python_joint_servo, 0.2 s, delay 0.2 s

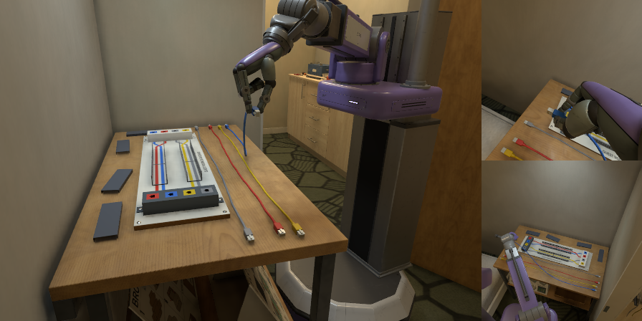R joints -32 98 55 -13 -58 52, 623 348 227, 6 34 -94, 99 -17 0, 0, tips 16 42 121, 16 64 123, 7 33 71, -8 29 64, -17 31 56. Torso joints 689. Base. Camera 912 916 349, -38 -86 -35, -91 41 0
arm.servo_j([-0.563, 1.707, 0.055, -0.235, -1.018, 0.907])
arm.gripper.move(0.000)
arm.move_thumb(0.016, 0.042, 0.121)
arm.move_index(0.016, 0.064, 0.123)
arm.move_middle(0.007, 0.033, 0.071)
arm.move_ring(-0.008, 0.029, 0.064)
arm.move_little(-0.017, 0.031, 0.056)
torso.move(0.689)
base.move(0.000, 0.000, 0.000)

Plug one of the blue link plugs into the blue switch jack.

arm.servo_j([-0.563, 1.710, 0.058, -0.238, -1.028, 0.906])
arm.move_thumb(0.019, 0.067, 0.109)
arm.move_index(0.020, 0.037, 0.114)
arm.move_middle(0.007, 0.032, 0.070)
arm.move_ring(-0.008, 0.029, 0.063)
arm.move_little(-0.016, 0.031, 0.057)
